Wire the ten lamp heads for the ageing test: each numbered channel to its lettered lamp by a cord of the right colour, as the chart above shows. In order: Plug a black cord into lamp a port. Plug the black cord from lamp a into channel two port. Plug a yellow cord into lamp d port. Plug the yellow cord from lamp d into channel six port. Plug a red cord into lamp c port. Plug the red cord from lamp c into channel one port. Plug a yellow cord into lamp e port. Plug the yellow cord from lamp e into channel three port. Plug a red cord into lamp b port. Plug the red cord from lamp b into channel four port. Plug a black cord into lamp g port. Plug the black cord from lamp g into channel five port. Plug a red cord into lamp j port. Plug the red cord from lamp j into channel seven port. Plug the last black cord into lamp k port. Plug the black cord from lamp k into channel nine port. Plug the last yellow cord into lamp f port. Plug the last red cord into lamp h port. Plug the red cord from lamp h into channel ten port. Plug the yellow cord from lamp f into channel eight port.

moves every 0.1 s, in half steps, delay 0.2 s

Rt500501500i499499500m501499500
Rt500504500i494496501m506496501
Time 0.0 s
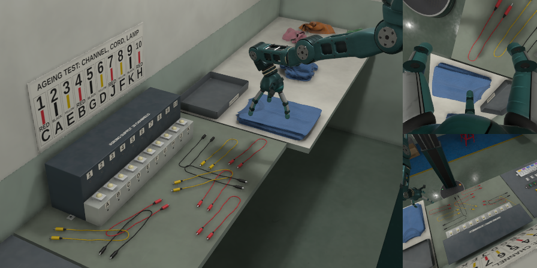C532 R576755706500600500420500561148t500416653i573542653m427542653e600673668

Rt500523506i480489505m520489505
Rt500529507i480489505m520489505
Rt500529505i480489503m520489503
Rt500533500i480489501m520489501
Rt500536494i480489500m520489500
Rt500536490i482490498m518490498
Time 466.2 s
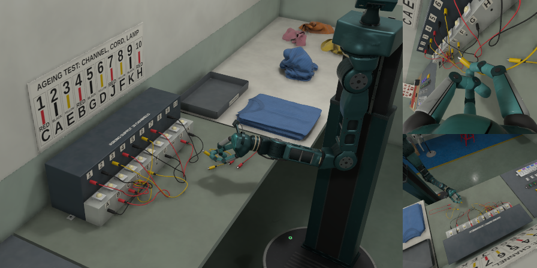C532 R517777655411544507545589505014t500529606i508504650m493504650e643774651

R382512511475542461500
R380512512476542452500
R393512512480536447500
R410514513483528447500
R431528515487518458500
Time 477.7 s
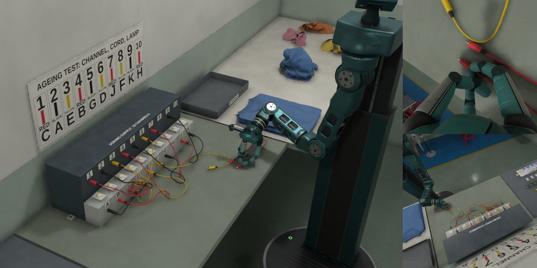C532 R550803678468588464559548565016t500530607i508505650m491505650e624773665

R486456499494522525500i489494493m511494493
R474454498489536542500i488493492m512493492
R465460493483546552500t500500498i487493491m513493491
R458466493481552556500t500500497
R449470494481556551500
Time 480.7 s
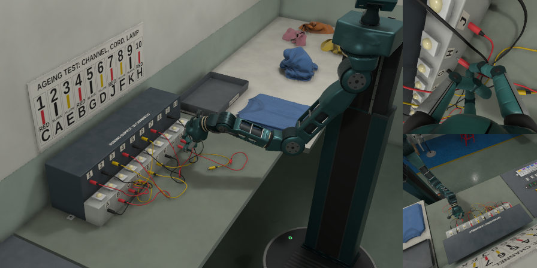C532 R491789685458588522577548458014t500529604i506504649m493504649e593762657

R486508509490502483500
R483514510490500483500
R488522506494500488500
R491518506
R491506506
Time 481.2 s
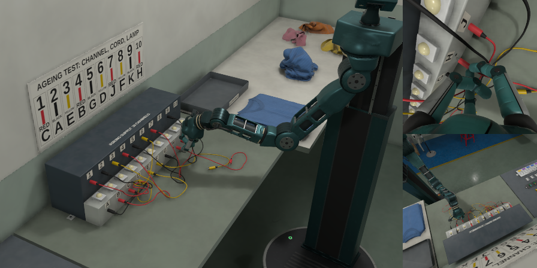C532 R489792686466592518581538455013t500529604i506504649m493504649e587758658

R491500506
R489498504
hold
hold
hold
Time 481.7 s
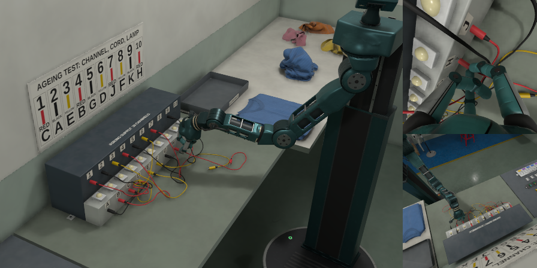C532 R487793687468593517581536455014t500529604i506504649m493504649e584756659

hold
R499500502506500512500
R500500500513500522500
R503500500519500534500
R504498498521500541500
R507498498521500538500
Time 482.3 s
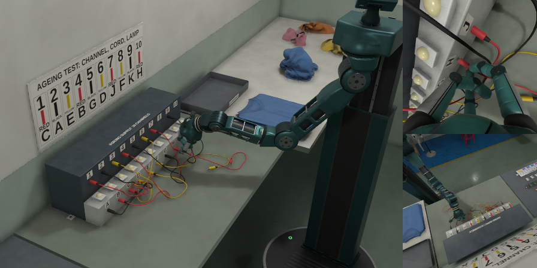C532 R487793687462590521579544456014t500529604i506504649m493504649e588759658

R505498496519500534500t500500501
R502498497514500528500
R502500497512500521500t500500502
R494500501508500513500t500500502
R488500506
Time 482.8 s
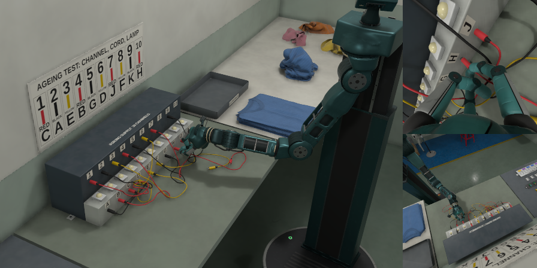C532 R488793687436568535559573466014t500530605i507504649m493504649e602767655

R483496510502500504500
R480496513
R482498511
hold
R499498502
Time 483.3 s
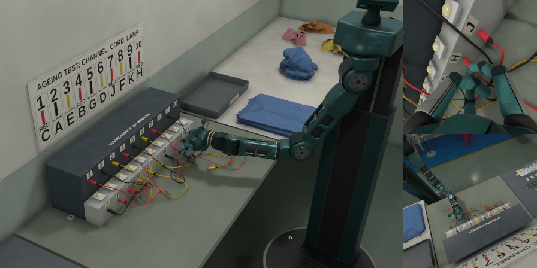C532 R486793687433564537556577469015t500530606i507504649m492504649e600766655

R507498498
R507498498
hold
R506498499
hold
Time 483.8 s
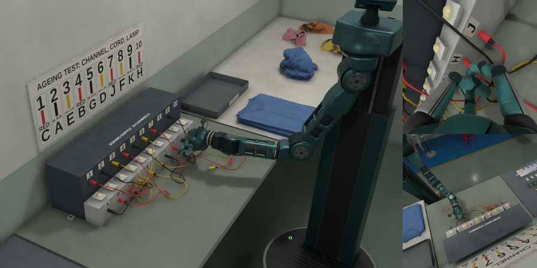C532 R486793687433564537556577469015t500530606i507504649m492504649e601767655

R504500498i505503500m496502499
Rt500500498i508505499m492505499
hold
Ri510506501m490506501
Ri505503503m496502503
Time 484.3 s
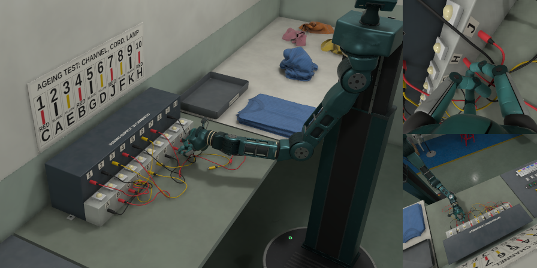C532 R487793687433564537556577469018t500530606i510505648m490506647e601767655

Ri501501503m500500503
Rt500500501i498499503
Rm502499502
Rt500500502
hold
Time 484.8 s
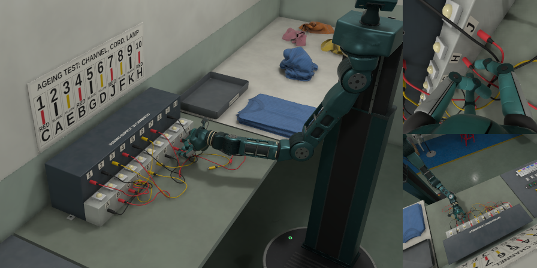C532 R487793687433564537556577469029t500530605i517510651m483510651e602767655

hold
R504476498
R508452496502496504500
R515438496510480513500
R521440498519464522500
R520454500519462522500
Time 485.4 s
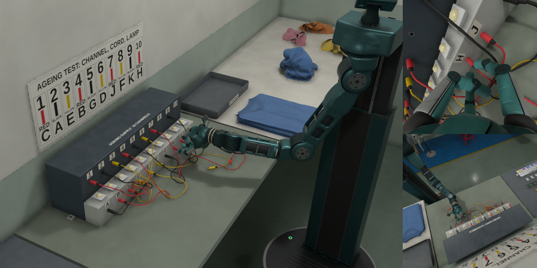C532 R488786686430562536555578471027t500530607i515509652m484509652e605768655

R514474501515470516500
R507488500
hold
R498498499
hold
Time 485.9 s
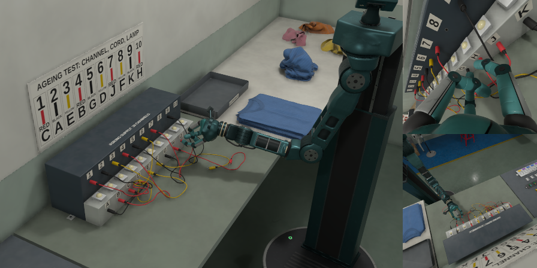C532 R491778686416548525548587493027t500530607i515509652m484509652e612771657

hold
R511494496504492505500
R524486491508482513500
R545474484514470521500
R557462478522458524500
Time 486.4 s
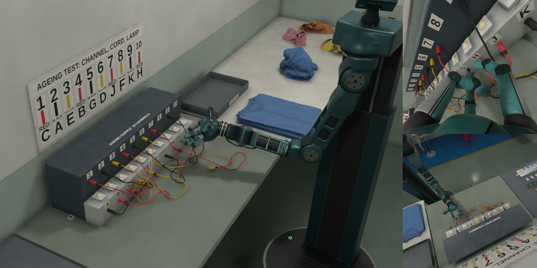C532 R491778686415547524547588495027t500530607i515509652m484509652e613771657

R566456472528448523500
R566456472533444520500
R563458473535444514500
R558462476537446508500
R544468481533458503500
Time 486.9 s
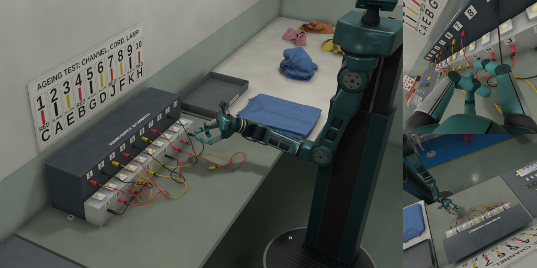C532 R505768679404528497526593527027t500530607i515509652m484509652e625773657

R530478487524470501500
R513488492513484500500
hold
hold
hold
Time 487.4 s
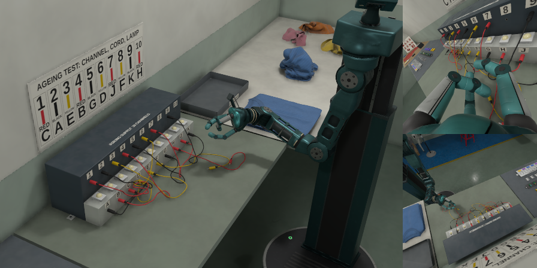C532 R515761674408529473510583555027t500530607i515509652m484509652e623773662

hold
R500490500e500490500
R500472500e500474500
R500456500e499460502
R500448500e499456502
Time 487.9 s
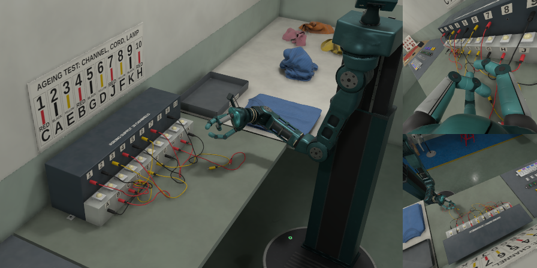C532 R515760674408529473510583554027t500530607i515509652m484509652e623772662

R500450500e499456502
R500454500e499456502
R500466500e501456498
Re501472498
hold
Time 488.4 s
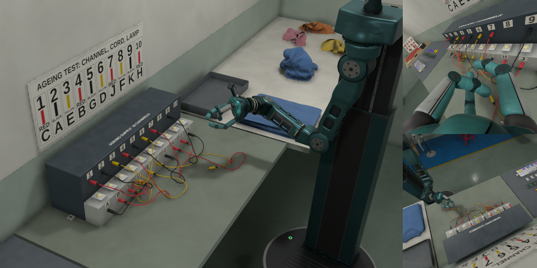C532 R515748674408529473510583555027t500530607i515509652m484509652e623762662

hold
R500498500
hold
R502500501
R509512504499498492500
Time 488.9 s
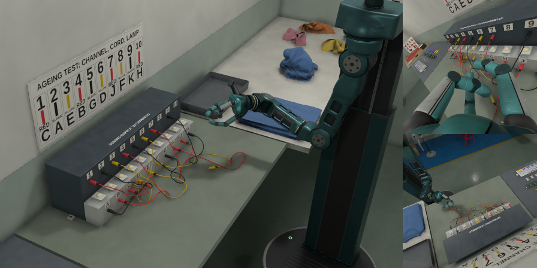C532 R515746674408529473510583555027t500530607i515509652m484509652e623758662

R519528512498496483500
R533552520496494472500
R544572525496490462500
R554590531499486452500
R559600535502482444500
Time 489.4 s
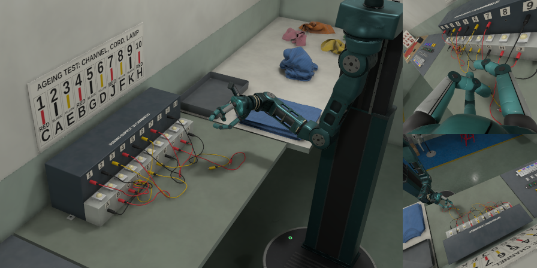C532 R520754677414541470520582553027t500530607i515509652m484509652e624758662

R562608537505480441500
R561606536509478442500
R554596531511476446500
R545582527513478452500
R533562520511482466500
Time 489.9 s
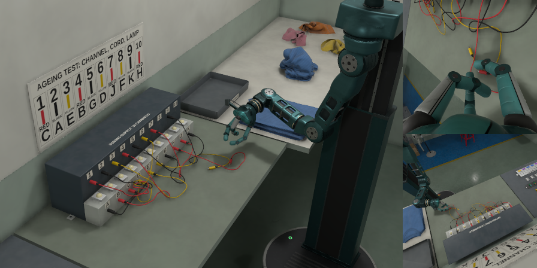C532 R537782685448576460546564562027t500530607i515509652m484509652e620756670

R523540512508488479500
R511520506504494488500
R504508501
R500500500501498498500
hold
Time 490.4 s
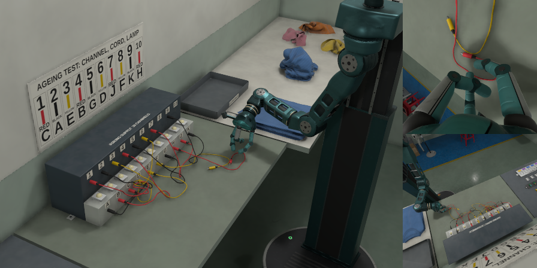C532 R544794689472587461551548571027t500530607i515509652m484509652e615753676

hold
hold
R494508501500492500500
R488520503500482500500
R480528507500474500500
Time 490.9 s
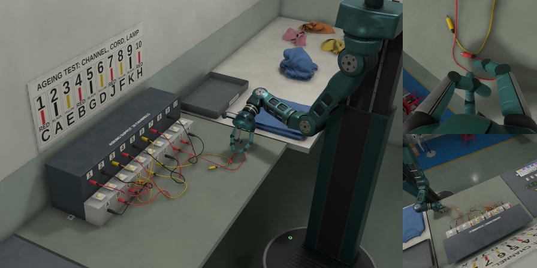C532 R544794689472588461551548572027t500530607i515509652m484509652e614753676

R477530508500472500500
R484530505500478500500
R491528498500488500500
R497518488
R497506480502498501500
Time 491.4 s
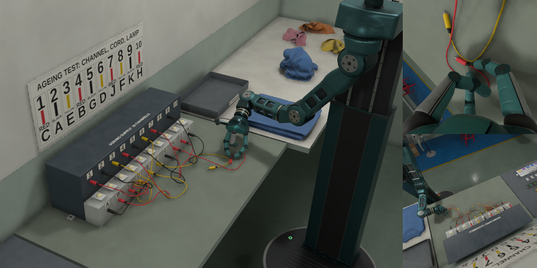C532 R540801690481588456535548580027t500530607i515509652m484509652e604746684

R498504473i501501502m499500502
R495504474i502501502
R496508485i503502503m497501503
R499510494i504502503m496502503
R501512498i505503503m494503503
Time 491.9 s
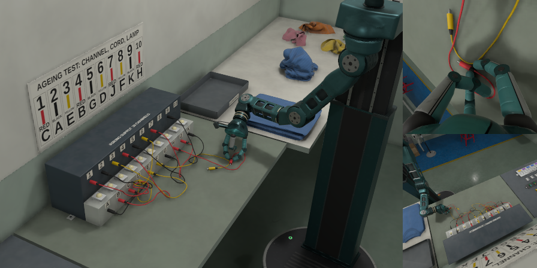C532 R539802686481588456533548581025t500530607i514508652m486508652e603747682

R501512498i506504503m493504503
hold
hold
Ri491495499m508495499
Ri483490490m517490490
hold
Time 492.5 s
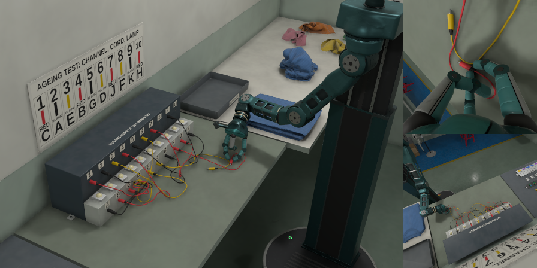C532 R539802686481588456533548581025t500530607i514508653m486508653e603747682

Ri492496494m508495494
Ri495498497
Ri495498498m505496497
Rt500500498i495498498m505495497
Rt500499497i496498498m506494496
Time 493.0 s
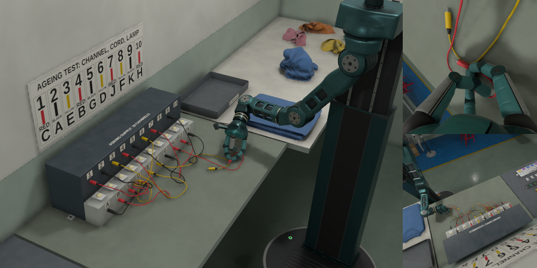C532 R539803686481588456534548581013t500530607i507504649m494504649e603747682

Rm506494495
Ri497499498m506493495
hold
hold
R498484499503502502500
R498464499506506509500
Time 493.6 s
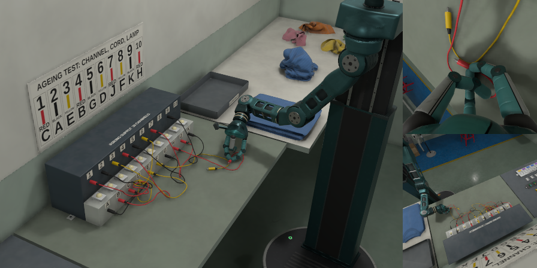C532 R539803686481588456534548581013t500529604i507504649m494504649e603747682

R498454503508516523500
R498454506508526536500
R493458510505538546500
R486460515500548553500
R480464517496554555500
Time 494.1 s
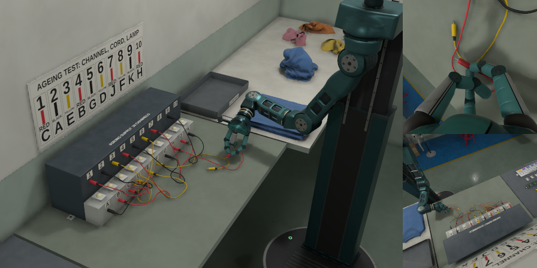C532 R538795686465586463535549580013t500528604i507504649m494504649e612752676

R476464519496558552500
R470462523495562549500
R465456526494564548500
R461452528491564541500
R457452530492562534500
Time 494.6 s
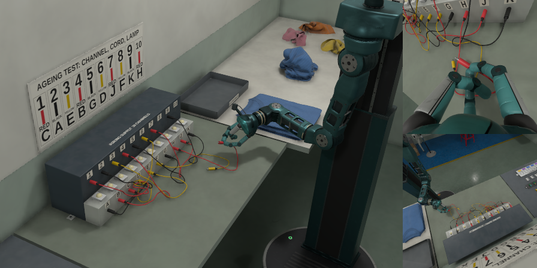C532 R531785691420559490542567561013t500529604i507504649m494504649e630759660

R454456531492560524500
R453460532489558514500
R450466533485556504500
R451470535482552497500
R456476529481544488500
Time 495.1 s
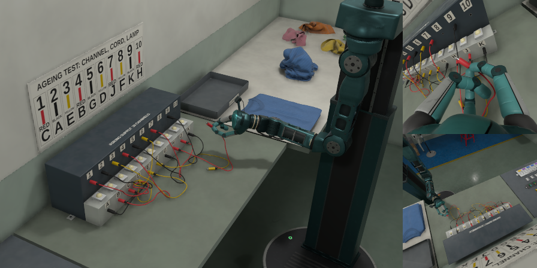C532 R520772700413538533548582531013t500528604i507504649m494504649e634760653

R460484523483532482500
R463482522482528481500
R457480530478528473500
R448476536472530464500
R438480539468522453500
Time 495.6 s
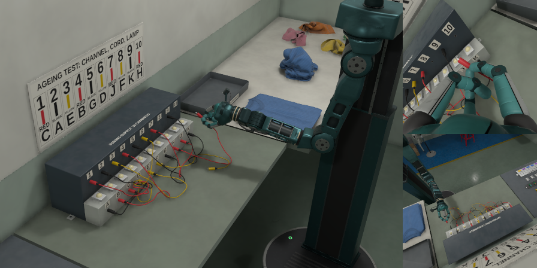C532 R509767708434552553561579499013t500529604i507504649m494504649e621758657

R437484540467514450500
R445490536478506463500
R457498527487502480500
R475504516
R488500506
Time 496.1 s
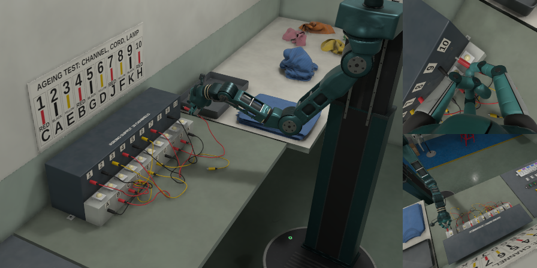C532 R494764718468583545583548471013t500528604i507504649m494504649e587741668

R497500500500500500500
hold
hold
R496502502496504492500
R492502504490506483500
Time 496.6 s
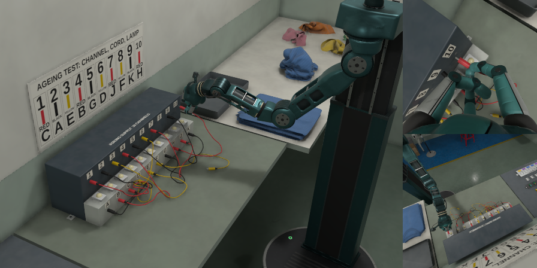C532 R492764720470584544584546470013t500529604i507504649m494504649e585740669

R485500506485508474500
R485506506484508471500
R488512506488506479500
R493522502494504488500
R494516505
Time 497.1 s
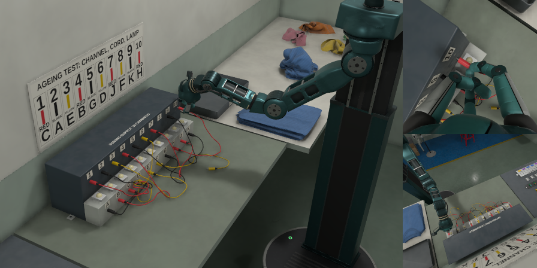C532 R490765721486592538588529462013t500528604i507504649m494504649e575729672

R491504506
R490498507
R489500504
hold
hold
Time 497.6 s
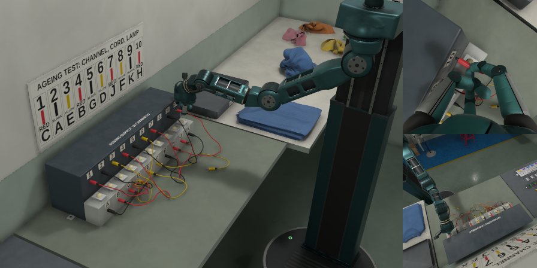C532 R488768722492593535589523460013t500529604i507504649m494504649e571723674

R496498502
hold
R496498502500498503500
R497500500504496511500
R500500500512494521500
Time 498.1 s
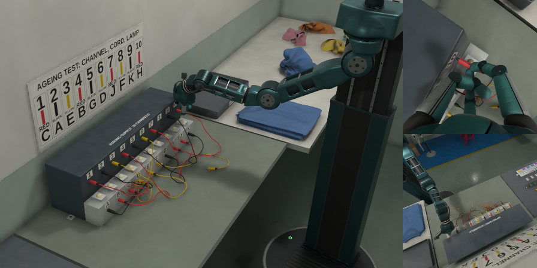C532 R487768722492593535589523460014t500528604i508505650m494504649e570722674

R504500498517490533500
R507498498523486542500
R508500499525484546500
R508500499525486546500
R507500498521488541500
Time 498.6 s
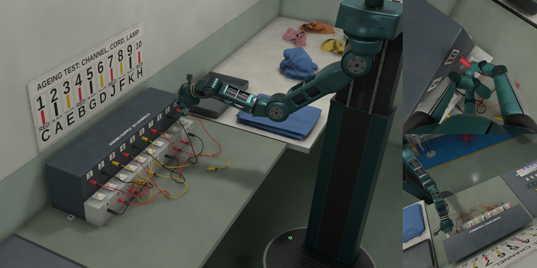C532 R487768722471585543584545469014t500529604i508505650m494504649e581736671

R505500496518488536500
R497500500512492521500
R488502506506496509500
R480500510
R480500510
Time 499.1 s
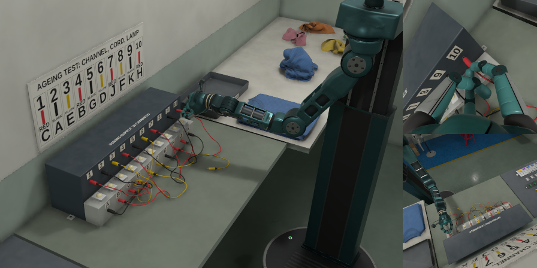C532 R488768722442563551567573487014t500528604i509505650m493504649e596748667

R483496510
Rt500500501
R499504504
R515504494t500501502
R517502490t500501502
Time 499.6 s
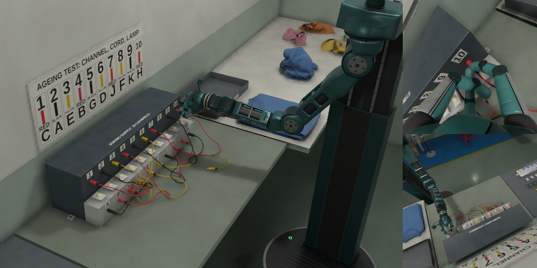C532 R485767723441562552566574488012t500529604i509505650m498501646e593746668

hold
hold
R499500502t500500498
R499500502t500499498
hold
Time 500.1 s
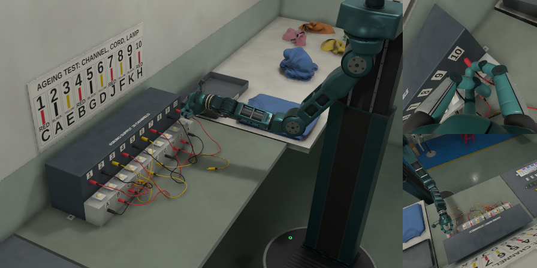C532 R487768722441562552567574488012t500530606i509505650m498501646e595747667

Ri506504502m491505506
Rm487508506
hold
Rt500501501m486508504
Rt500501502m492505502
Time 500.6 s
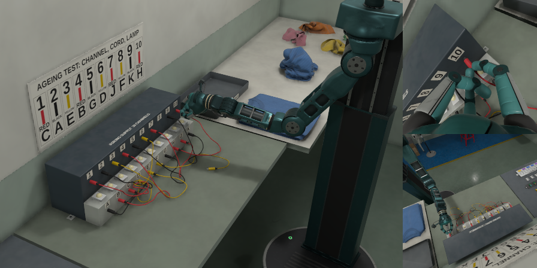C532 R488767722441562552566574488018t500529604i513507651m493504650e595747667

Rm498501501
Rm502499500
Rm503498499
hold
hold
